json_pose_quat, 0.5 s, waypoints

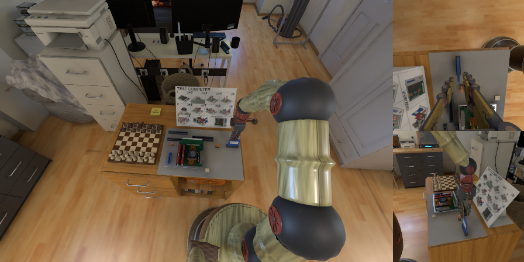R 579 67 149, 0 0 -100, -99 -12 0, 25. Camera 47 205 965, 54 10 -84, 18 -98 0
{"arm": {"position": [0.579, 0.067, 0.149], "rotation": [0.001, -0.748, 0.664, 0.002], "gripper": 0.025}}

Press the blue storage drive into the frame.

{"arm": {"position": [0.582, 0.049, 0.135], "rotation": [-0.002, -0.747, 0.664, -0.002]}}
